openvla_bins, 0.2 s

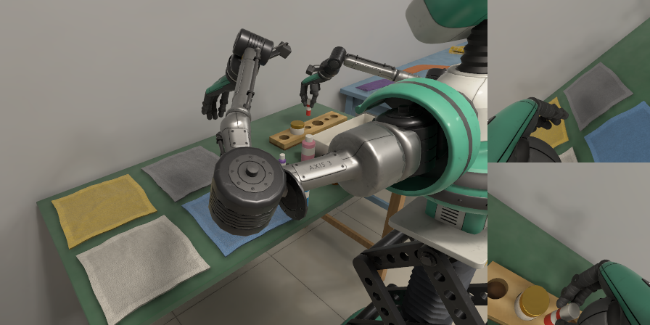R 254 -230 1366, 3 85 53, -54 -43 72, 10, tips 15 33 124, 24 58 125, 6 58 125, -11 43 56, -22 42 51. L -28 -102 856, 4 85 52, 62 39 -68, 96, tips 15 12 123, 21 -106 124, 4 -106 125, -13 -107 122, -28 -104 102. Base. Camera 694, -4 -85 -53

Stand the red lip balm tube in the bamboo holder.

148 114 148 130 131 131 0 128 128 128 128 128 128 128 128 128 128 128 128 128 128 128 128 128 128 128 128 128 255 128 128 128 128 128 128 128 128 128 128 128 128 128 128 128 128 128 128
